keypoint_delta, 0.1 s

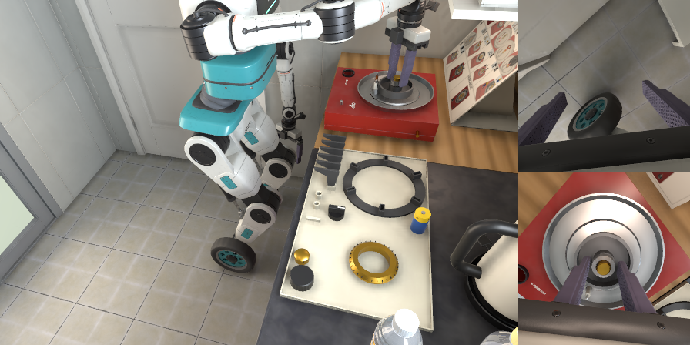R 377 604 1004, 0 100 0, 38 0 -93, 46. L 52 1224 1382, -4 100 -5, 70 -1 -72, 128. Base. Camera 1512, -5 69 72, 100 8 0

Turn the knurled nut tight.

R500500500515500463485499537 L500500500 B500500500
